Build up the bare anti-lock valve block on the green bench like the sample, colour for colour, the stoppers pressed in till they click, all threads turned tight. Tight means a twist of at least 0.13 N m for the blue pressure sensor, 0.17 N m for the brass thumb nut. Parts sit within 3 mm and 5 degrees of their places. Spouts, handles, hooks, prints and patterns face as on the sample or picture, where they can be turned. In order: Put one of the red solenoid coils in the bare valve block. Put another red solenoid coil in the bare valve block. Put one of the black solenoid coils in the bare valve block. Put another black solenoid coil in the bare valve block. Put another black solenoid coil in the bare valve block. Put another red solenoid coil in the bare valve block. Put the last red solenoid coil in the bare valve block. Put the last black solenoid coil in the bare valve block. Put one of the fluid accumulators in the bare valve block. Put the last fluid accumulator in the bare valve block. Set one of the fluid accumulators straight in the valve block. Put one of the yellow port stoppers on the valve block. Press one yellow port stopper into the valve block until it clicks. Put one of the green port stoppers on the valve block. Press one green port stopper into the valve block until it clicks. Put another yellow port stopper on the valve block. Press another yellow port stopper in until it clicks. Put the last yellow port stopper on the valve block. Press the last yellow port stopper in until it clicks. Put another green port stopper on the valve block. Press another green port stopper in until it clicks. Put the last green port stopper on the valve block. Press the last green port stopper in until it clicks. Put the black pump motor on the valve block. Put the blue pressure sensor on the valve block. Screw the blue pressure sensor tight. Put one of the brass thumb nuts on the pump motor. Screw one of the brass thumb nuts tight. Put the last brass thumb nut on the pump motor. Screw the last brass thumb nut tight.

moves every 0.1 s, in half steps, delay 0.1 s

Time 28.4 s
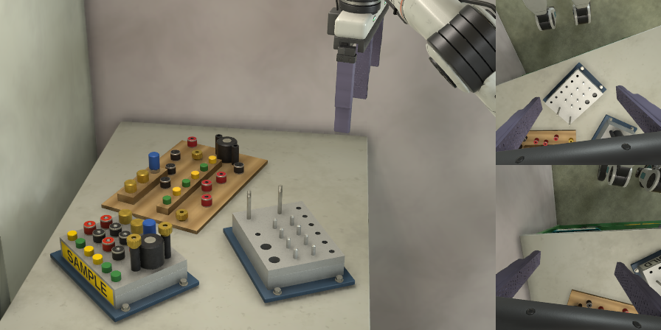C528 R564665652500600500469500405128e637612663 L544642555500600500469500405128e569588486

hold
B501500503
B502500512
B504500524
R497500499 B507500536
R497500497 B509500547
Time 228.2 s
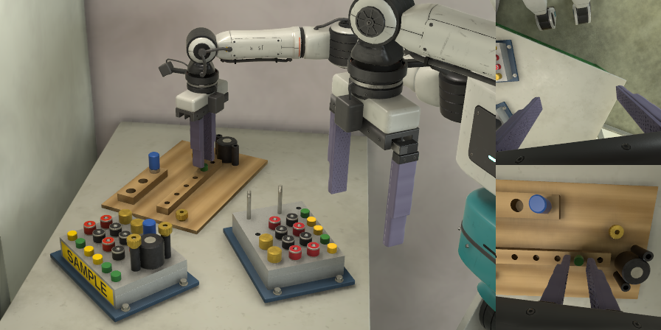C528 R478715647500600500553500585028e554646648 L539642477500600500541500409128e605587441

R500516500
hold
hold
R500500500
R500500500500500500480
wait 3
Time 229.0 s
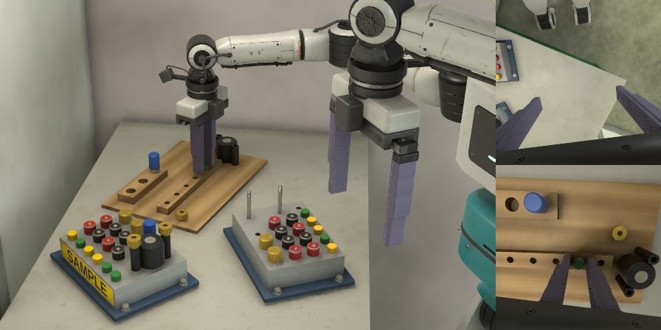C528 R478718647500600500553500585028e554646648 L539642477500600500541500409128e605587441

hold
hold
hold
hold
R500482500
R502464499
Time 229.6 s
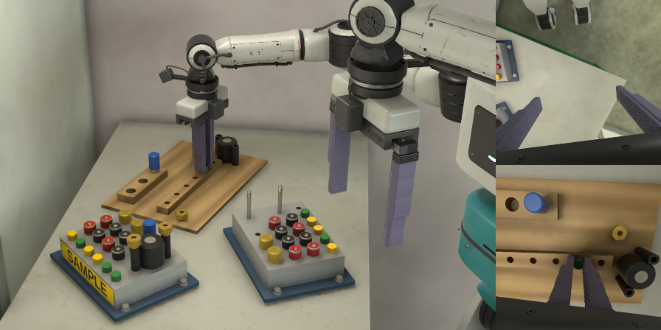C528 R478716647500600500553500585016e554646648 L539642477500600500541500409128e605587441

R512456489
R526456472
R546460450
R563464432
R573472425
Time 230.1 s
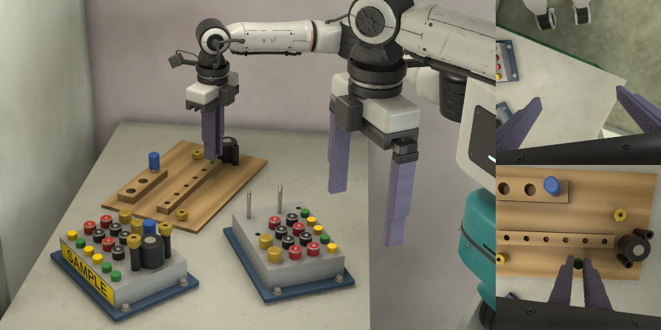C528 R488705637499600501553499585016e562643653 L539642477500600500541500409128e604587441

R576480421
R577486420e534500516
R576488418e525502514
R576488418e518500508
R576490418e512498505
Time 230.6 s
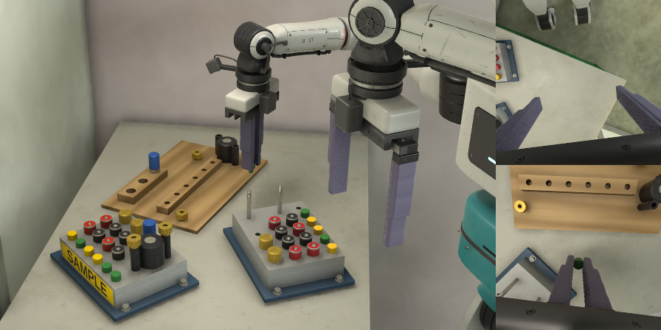C528 R508701615499600501553499585016e570643657 L539642477500600500541500409128e605588441

R576494418e506502503
R574500422
R562510433
R547522448
R527528470
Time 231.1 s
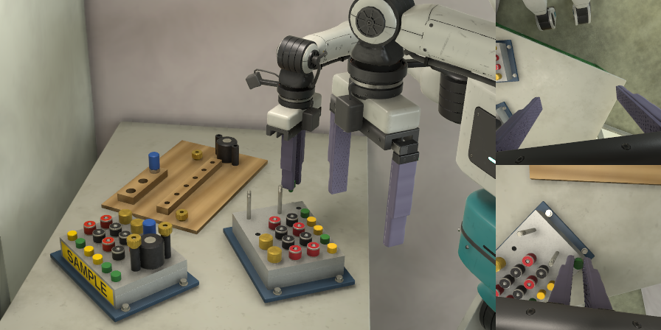C528 R526702597499600501553499585016e570643657 L540642477500600500541500409128e605588441

R511528487
R503516496
R502506499
hold
R500500500
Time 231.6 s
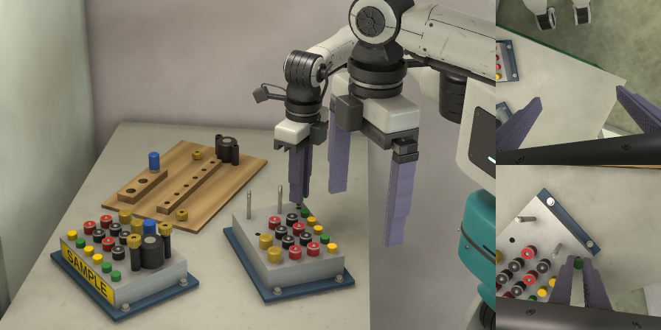C528 R528706595500600500553500585016e570643657 L540642477500600500541500409128e605588441

hold
R499502498
R500506500
R500508500
R500510500
R500510500
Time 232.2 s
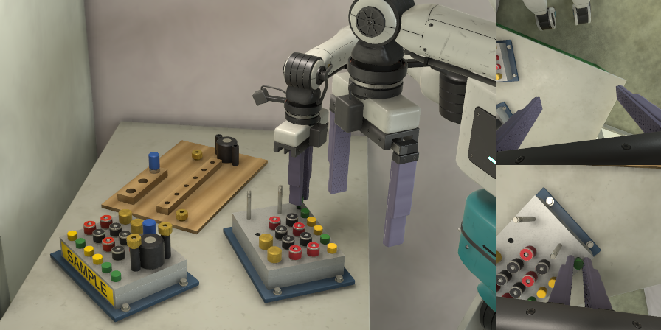C528 R527707595500600501553499585016e570643657 L540642477500600500541500409128e605588441

R500510500
R500510500
R500510500
R500510500
R500508500
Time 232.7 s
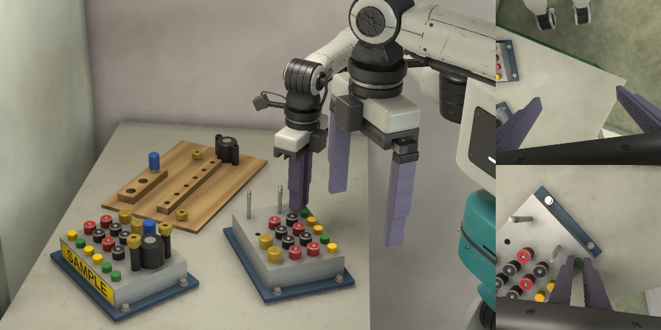C528 R527710595500600501553500585016e570643657 L540642477500600500541500409128e605588441

R500508500
hold
hold
R500504500500500500510
R500500500500500500505
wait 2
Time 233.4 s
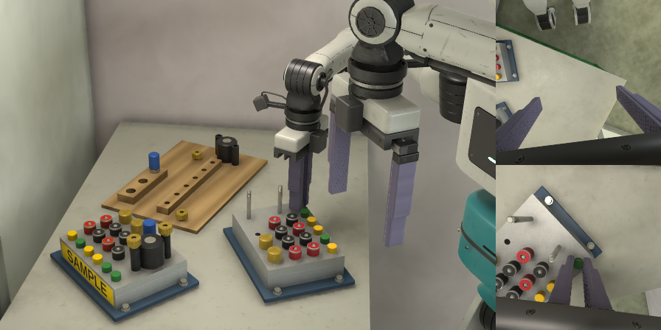C528 R527710595500600501553500585024e570643657 L539642477500600500541500409128e605588441

hold
hold
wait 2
R500484500
R500470500
R500478500
